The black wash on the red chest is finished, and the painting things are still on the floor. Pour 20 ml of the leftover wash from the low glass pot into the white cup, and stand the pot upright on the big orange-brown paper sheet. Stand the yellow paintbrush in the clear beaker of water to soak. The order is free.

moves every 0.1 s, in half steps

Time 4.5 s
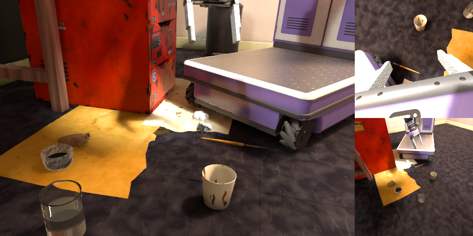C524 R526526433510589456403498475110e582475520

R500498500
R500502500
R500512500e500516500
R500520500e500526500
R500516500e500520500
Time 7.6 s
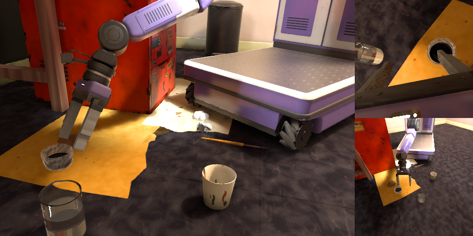C524 R439582396465583457442517580110e530482457

R488504496
hold
hold
R500498500
R500500500
R500506500497500504500
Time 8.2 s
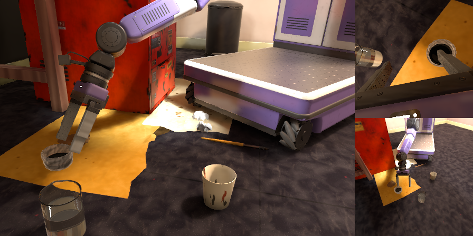C524 R438582396465583457444518581110e528481456

R500514498497500506500
R500526498497500508500
R500532498497500508500
R500530500497500506500
R502522502
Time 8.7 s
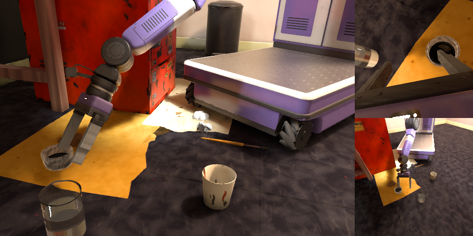C524 R438590395460579454443517580110e522478454

R507514505
R511508506
R521504509500500500500
R528500513
R534498518
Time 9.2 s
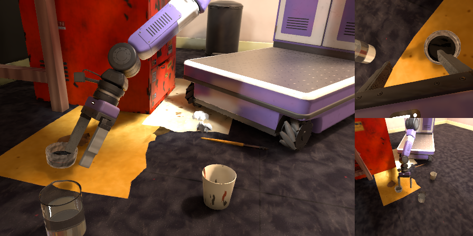C524 R442592398459579455443517580110e526480456

R534496518
R536498518
R536498518
R536498518
R534498518
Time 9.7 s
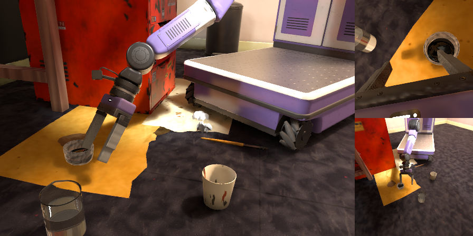C524 R452592403459579455443517580110e540486464

R534498518
R534496518
R530492515
R522486512
R514478510500500502500
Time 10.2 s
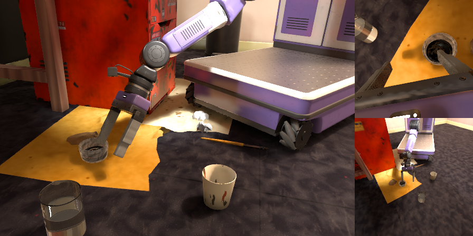C524 R460591407459579454443517580110e550489472

R504472513499498504500
R492472527500496510500
R482476546503496519500
R478484559504494523500
R476490561502492525500
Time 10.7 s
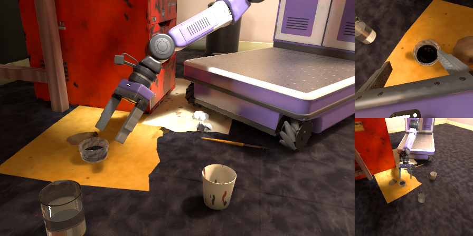C524 R457585417451574454438508578110e556490480

R482494548501494520500
R489498533502496514500
R493498515
hold
hold
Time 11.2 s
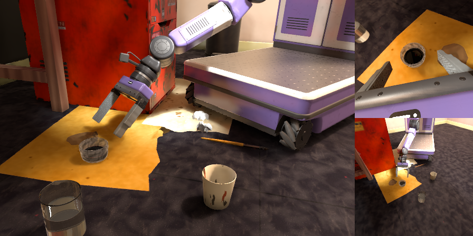C524 R454585425445569453435500576110e558490483

hold
hold
hold
R500496500
hold
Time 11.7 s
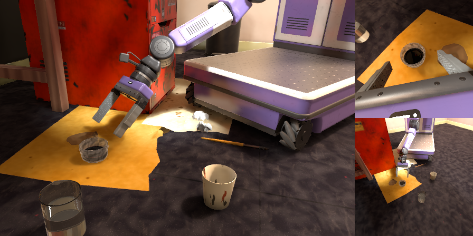C524 R454584425445569453435500576110e558490483

hold
hold
R499502496
R493508493500500500496
R486518488
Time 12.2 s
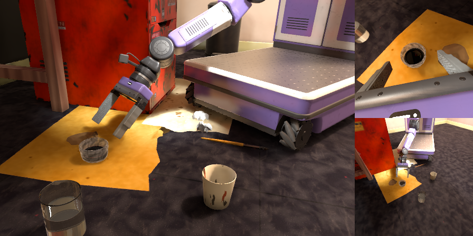C524 R454585424445569453435500576110e557490482

R481526483500500500491
R476534476
R472540473502502500497
R474538475
R479532480
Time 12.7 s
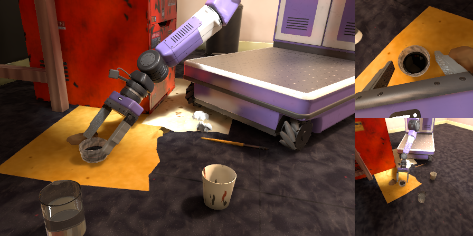C524 R447595417445569453436500577098e542487469

R486522486
R489512492
R494504497
hold
hold
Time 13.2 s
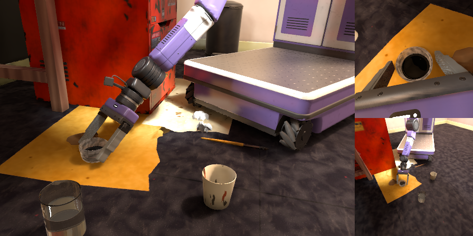C524 R445599415445569454436500576098e533484464

R500498500
hold
R500498500500500500460
R500498500500500500460
R500498500500500500460
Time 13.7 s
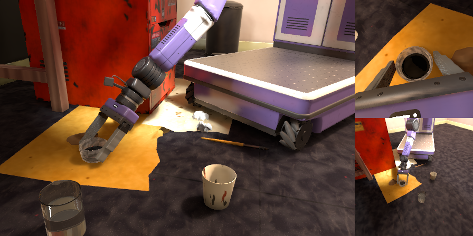C524 R445599415445569454436500576080e533484464

R500498500500500500460
R500498500500500500490
R500498500500500500490
R500496500500500500490
hold
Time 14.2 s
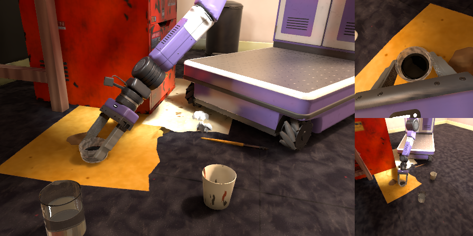C524 R445599415445569454436499576074e533484464

hold
hold
hold
R500498500
hold
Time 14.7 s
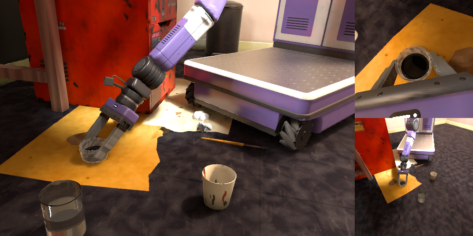C524 R445599415445569454436499576074e533484464

hold
hold
hold
R500494498
R502488498
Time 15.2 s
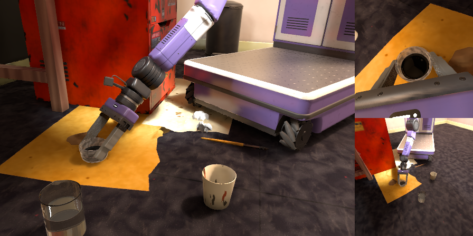C524 R445598415445569454436500577074e533485464

R509480497500498500500
R515474494500496500500
R528468488500494500500
R541464484500492500500
R557462477500488500500
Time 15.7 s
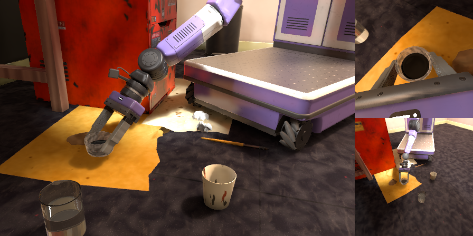C524 R451592413447570452432499573074e547489471

R568464471500482500500
R580470467502478498500
R591474464504476499500
R596476461504476499500
R598478461505476497500
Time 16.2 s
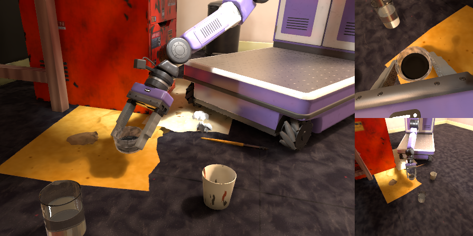C524 R474584404458572445419497558074e560490485

R598478461509474495500e522498538
R597478463511474496500
R597480463511474494500
R597480463511474494500
R597480463513474492500
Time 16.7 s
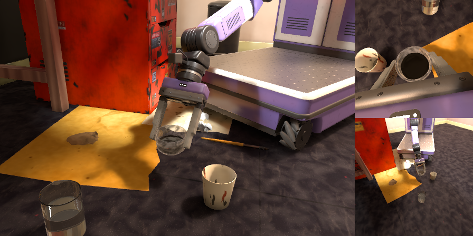C524 R501579394475580445407496537074e566489493

R595480465515474492500
R586482470515478492500
R577484474513480492500
R562486478511484492500
R548488481511488494500
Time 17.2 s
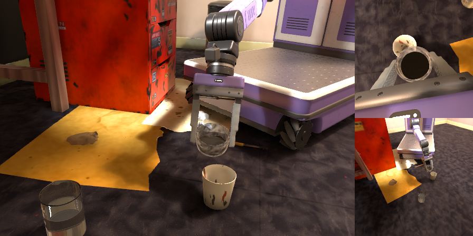C524 R524575387491588453401499517074e566489492

R533490487507492497500
R519494493502494498500
hold
R502498500
hold
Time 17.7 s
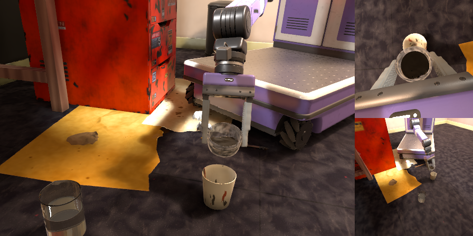C524 R529574385495590456401500512074e566490490

hold
R500496500
hold
hold
hold
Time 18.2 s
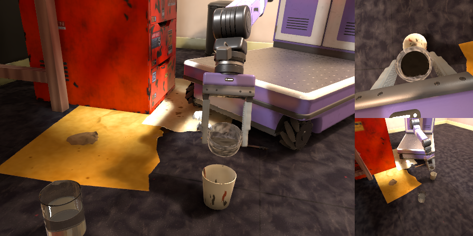C524 R529574385495590456401500512074e566490490

hold
hold
hold
hold
hold
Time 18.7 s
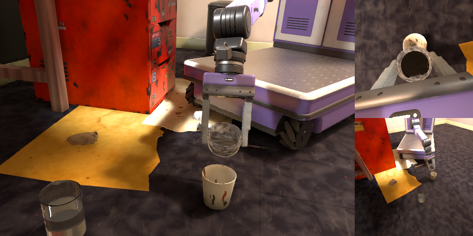C524 R529574385495590456401500512074e566490490

hold
hold
hold
hold
hold
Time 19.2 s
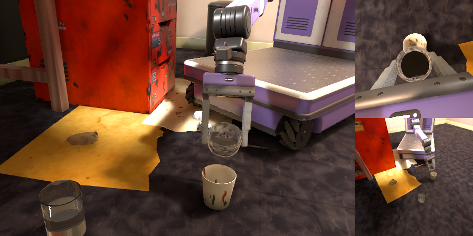C524 R529574385495590456401500512074e566490490

hold
hold
hold
R498498498504500499500
R497500493508500499500
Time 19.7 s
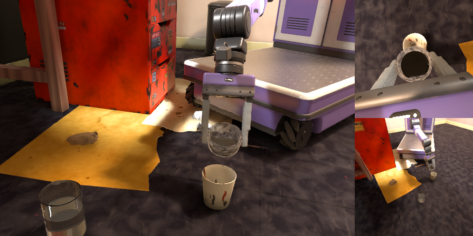C524 R529574385495590457401500512074e565490489

R496500487512500498500
R494502485517500497500
R493504483521500497500
R493504483525500498500
R496500485525500496500
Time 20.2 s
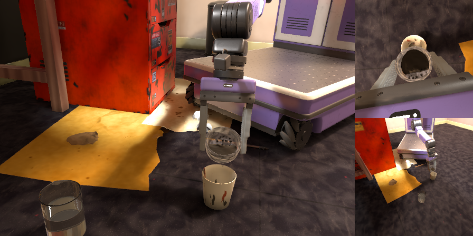C524 R528576381497596473401500512074e560490476

R498498489523500496500
R497496495521500497500
R498496498518500499500
R500496498516500499500
R500496498517500497500
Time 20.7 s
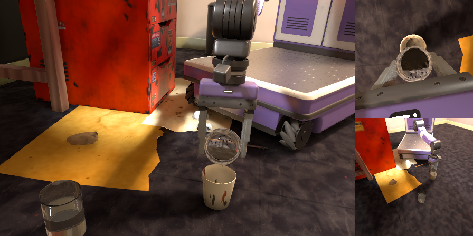C524 R527576379499600492401500513074e554488463

R500496500515500496500
R500496500514500498500
R500496500514500498500
R500496500512500498500
R500498500512500498500
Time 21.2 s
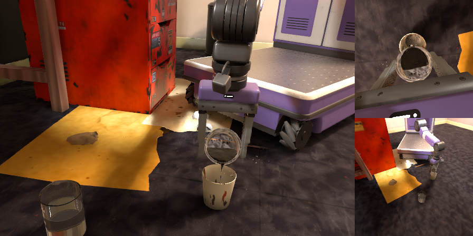C524 R527576379501600506401500513074e551486453

R498498498514500498500
R500496500514500498500
R500496500512500498500
R500496500511500498500
R500496498508500499500
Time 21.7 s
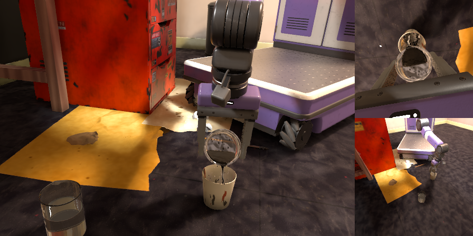C524 R527576379503598519401500513074e548482444

hold
R500496500502500500500
hold
hold
hold
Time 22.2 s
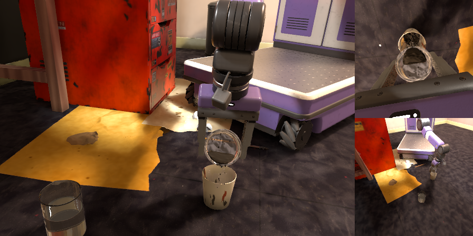C524 R527576379502598521401500513074e548481442

hold
hold
hold
hold
hold
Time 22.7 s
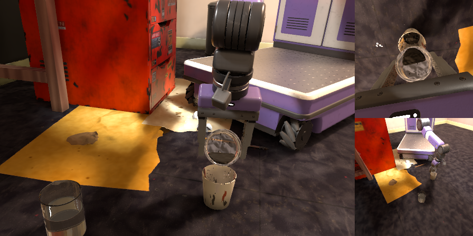C524 R527576379502598521401500513074e548481442

hold
hold
hold
R500496500498500500500
R500496500494500501500
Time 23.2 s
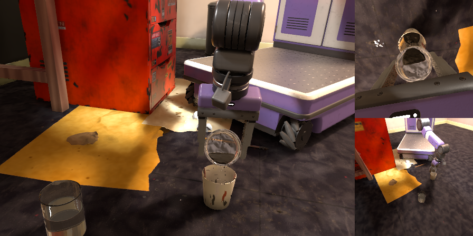C524 R527576379503598520401500513074e548481442

R500496500488500502500
R500496500484500501500
R500496502477500502500
R500496502471500503500
R497496504469502505500
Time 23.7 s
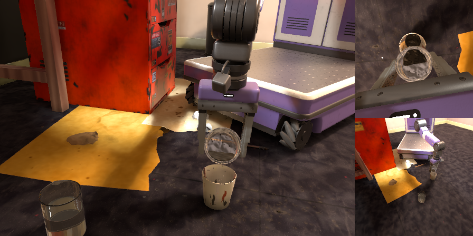C524 R527575379501600502401500513074e552487456

R491496507466502507500
R480498513466506509500
R466502523470510511500
R452506533471514514500
R441508541473518514500
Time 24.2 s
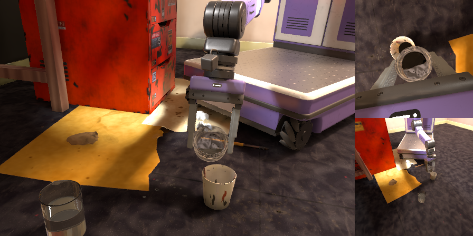C524 R519576384491596473402497520074e560490478

R427512549475522514500
R420516554477524515500
R416516557479526515500e514498541
R413516559480528513500
R416516557478528511500
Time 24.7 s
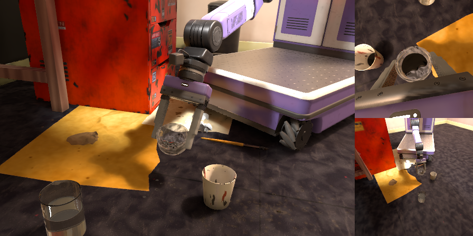C524 R497581398471586457410492544074e565490490

R415516559478528511500
R415516559478526509500
R417516559479526507500
R422518558481524507500
R426522553485518506500
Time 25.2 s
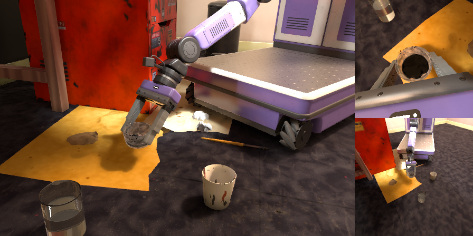C524 R474586414454573450425497566074e563490490

R438528545491512503500
R449532536494510501500
R465534527
R479534519
R489528508
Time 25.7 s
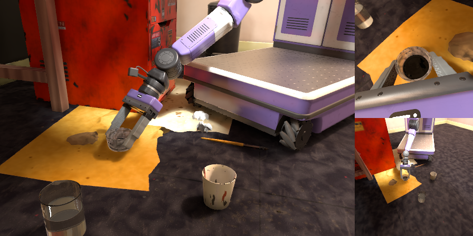C524 R461595423449570449430500571074e554490481

R496520501500500500500
R500512500
R500504498
hold
R500498500
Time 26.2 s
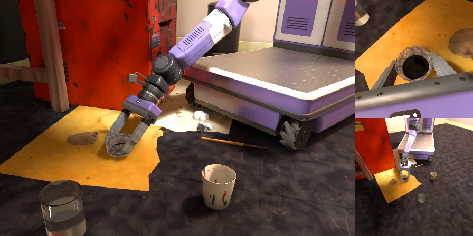C524 R461599423449570449430500571074e552490477

hold
hold
hold
hold
hold
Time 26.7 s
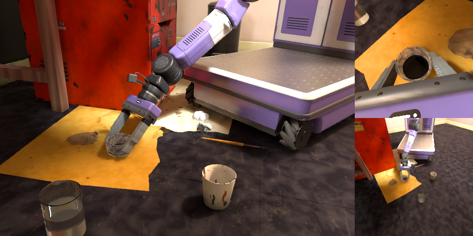C524 R461599423449570449430500571074e552490477

R500498500500500500527
hold
hold
hold
hold
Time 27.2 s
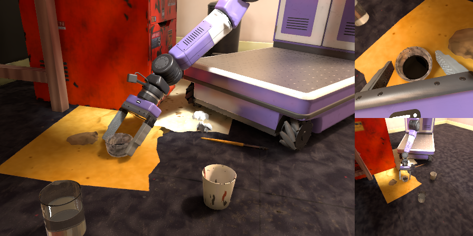C524 R461599423449570449430500571101e552490477

hold
R503490505
R505478507
R510460512
R516446513500498500496
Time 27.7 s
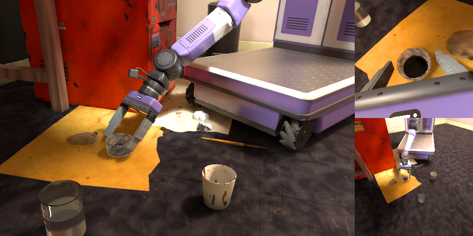C524 R462594425449570450430500571101e556490484

R528444515504492499500
R540450515509482497488
R552468517513470496500
R559484514517458495490e508490548
R565496511519450493500e493492541
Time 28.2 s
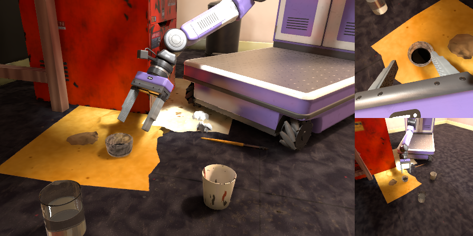C524 R474584429463577448416495553079e564488500

R569504511519444493490
R569508513517442493500
R569506513515442492489
R571504514511440492500
R571504514508440491491e474496512
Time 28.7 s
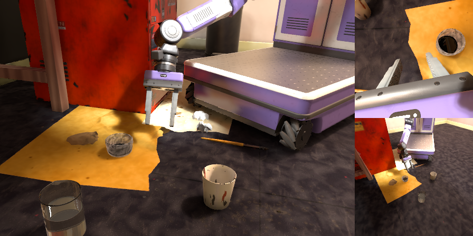C524 R493586433497586450400497500058e560487506

R570504516504440490500e470496509
R570504516502440490491e471498501
R570502516498442489500e472500495
R570500516496442487496e471500491
R568500515492440487500e470502485
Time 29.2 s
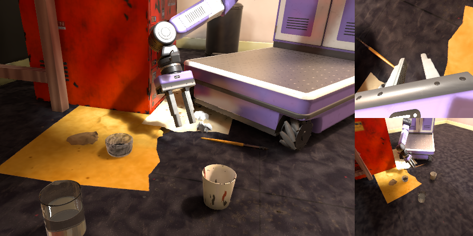C524 R513587438532585458416505446037e552486507

R568500515488442486500e469502479
R570500516484444485500e471502477
R568500515483444483500e472502473
R561498514482450485500
R550498514484460487500
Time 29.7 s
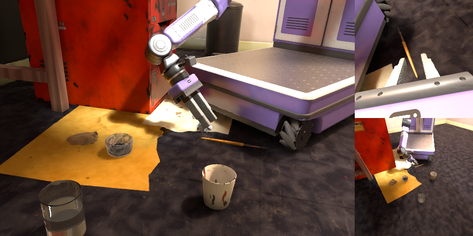C524 R531587442562573472456503410037e544487501

R535498510489472490500
R522498504493482493500
R510498502
hold
R500498502
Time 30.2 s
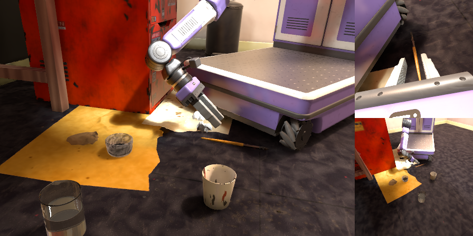C524 R537587444570568477470500405037e542487498

hold
hold
hold
hold
hold
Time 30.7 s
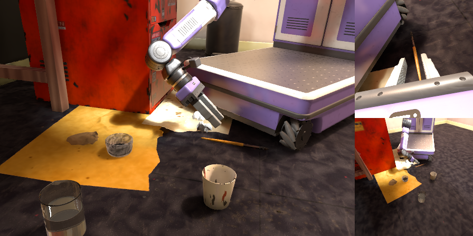C524 R537587444570568477469500405037e542487498

hold
hold
R500504500
R502512498
R507524497
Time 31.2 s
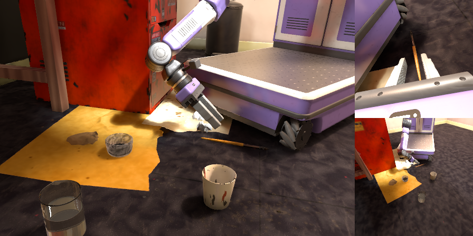C524 R537589444570568477469500405037e542487497

R507532495
R509540493
R511544496
R509536497502502502500
R505526497
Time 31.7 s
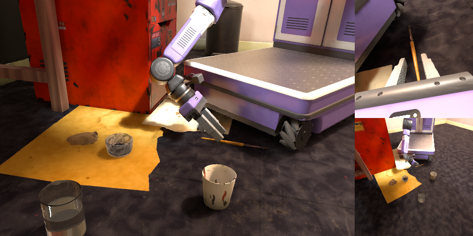C524 R539599443570568477469500405037e537487488

R502516498
R500508500
hold
R500500498
hold
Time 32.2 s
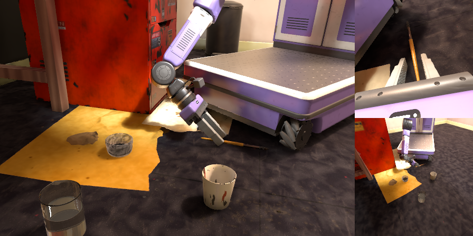C524 R540602442570568477469500405036e534486486

hold
R500500498500500500464
hold
hold
hold
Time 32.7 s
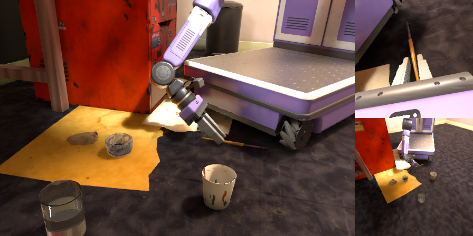C524 R539602442570568477469500405009e534486486

hold
hold
hold
hold
R502494500
